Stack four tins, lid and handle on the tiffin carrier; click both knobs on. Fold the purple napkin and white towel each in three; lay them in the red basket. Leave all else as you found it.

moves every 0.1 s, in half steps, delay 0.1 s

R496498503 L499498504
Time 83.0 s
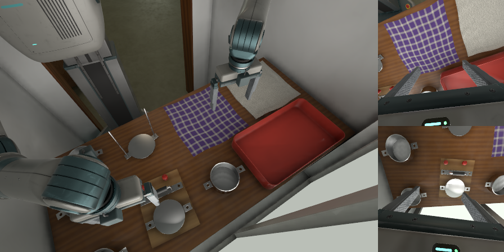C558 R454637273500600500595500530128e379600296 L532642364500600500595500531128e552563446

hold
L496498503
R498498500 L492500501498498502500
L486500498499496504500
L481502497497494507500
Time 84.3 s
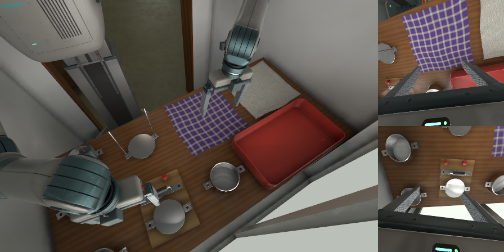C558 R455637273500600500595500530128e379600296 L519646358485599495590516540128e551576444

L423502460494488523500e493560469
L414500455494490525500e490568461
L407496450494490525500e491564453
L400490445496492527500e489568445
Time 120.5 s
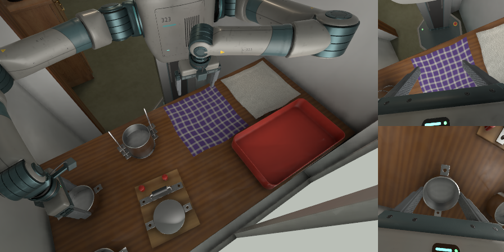C558 R398674285500600500562500421101e353591356 L501651390493597522596500528128e590580372

hold
R502470502e504484499
R503438504
R508398511
R516374524
R526366538
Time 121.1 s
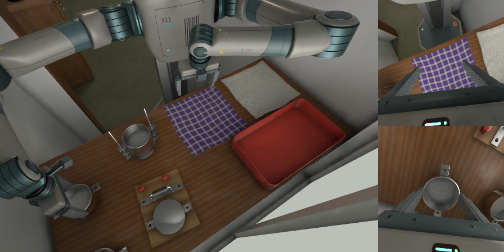C558 R398664286500600500562500421101e352586358 L501651390493597522596500528128e590580372

R537368553e495454517
R543372564e497452517
R547374569e499452516
R550376575e502452514
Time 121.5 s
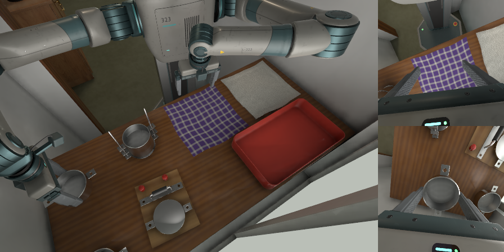C558 R404644294500600499562499421101e351579361 L501650390493597522596500528128e590580372

R553380579
R558392588502498500500
R566408597
R574430608
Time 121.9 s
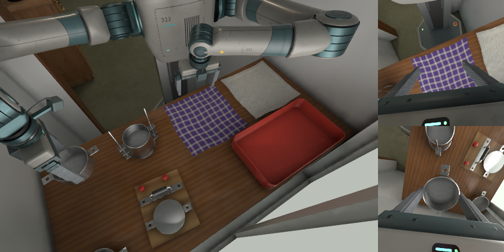C558 R412626306500600499562499422101e351572364 L501650390493597522596500528128e590581372

R579452615
R582472621502498500500e511468502
R582486625e516466499
R582494625
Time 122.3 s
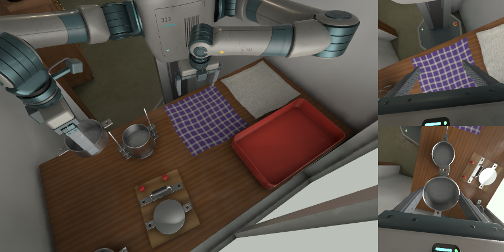C558 R424618323500600499563499422101e352567365 L501650390493597522596500528128e589580372

R580498621
R569498603
R555500580
R534500551
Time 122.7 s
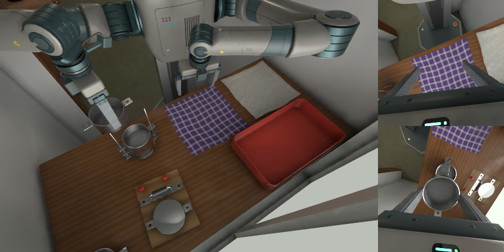C558 R436618341499600499563500422101e356562363 L501651390493597522596500528128e589581372

hold
hold
R503498506
R503498504500498500500
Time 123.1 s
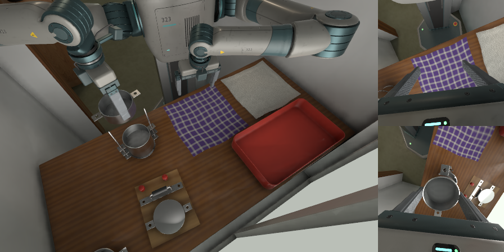C558 R439618345500600500563500422101e357561363 L500651390493597522596500528128e589581372

R503496504
hold
hold
R511512492
